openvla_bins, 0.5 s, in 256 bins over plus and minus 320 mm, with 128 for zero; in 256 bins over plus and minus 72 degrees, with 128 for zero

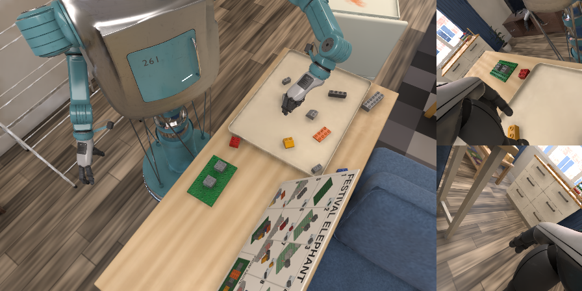R -457 83 1088, 3 51 86, -17 85 -50, 96, tips 15 -12 123, 21 106 124, 4 106 125. L 246 -125 964, 2 52 85, 78 -55 32, 27, tips 16 -18 124, 15 -76 125, 6 -44 74. Base. Camera 1658, -3 -51 -86

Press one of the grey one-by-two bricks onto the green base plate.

128 128 128 128 128 128 255 128 128 128 128 128 128 128 128 128 134 89 153 129 134 137 73 128 128 128 128 128 128 128 128 128 128 128 128
